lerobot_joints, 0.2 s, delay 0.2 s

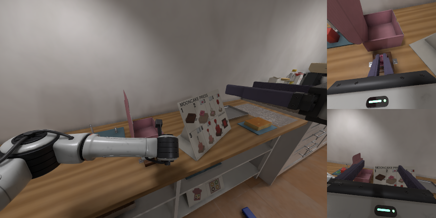R joints 37 44 22 140 -111 83 20, 453 -255 385, 90 43 -7, 43 -90 -4, 128. L joints 88 9 -96 96 -137 98 106, 567 34 58, 68 24 -69, 33 -94 -1, 13. Torso joints 308. Base. Camera 162 -5 460, 91 -5 -42, -6 -100 0
{"right_j1.pos": 37.0, "right_j2.pos": 44.3, "right_j3.pos": 22.2, "right_j4.pos": 140.4, "right_j5.pos": -110.7, "right_j6.pos": 82.5, "right_j7.pos": 20.5, "right_grip.pos": 100, "left_j1.pos": 88.0, "left_j2.pos": 8.7, "left_j3.pos": -96.0, "left_j4.pos": 96.2, "left_j5.pos": -137.0, "left_j6.pos": 98.2, "left_j7.pos": 106.0, "left_grip.pos": 10, "t1.pos": 307.7, "forward.pos": 0.0, "left.pos": 0.0, "turn_left.pos": 0.0}

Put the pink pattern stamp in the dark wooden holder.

{"right_j1.pos": 37.0, "right_j2.pos": 44.4, "right_j3.pos": 22.2, "right_j4.pos": 140.4, "right_j5.pos": -110.7, "right_j6.pos": 82.6, "right_j7.pos": 20.5, "right_grip.pos": 100, "left_j1.pos": 86.5, "left_j2.pos": 8.7, "left_j3.pos": -97.1, "left_j4.pos": 96.2, "left_j5.pos": -138.9, "left_j6.pos": 97.1, "left_j7.pos": 107.4, "left_grip.pos": 6, "t1.pos": 307.7, "forward.pos": 0.0, "left.pos": 0.0, "turn_left.pos": 0.0}
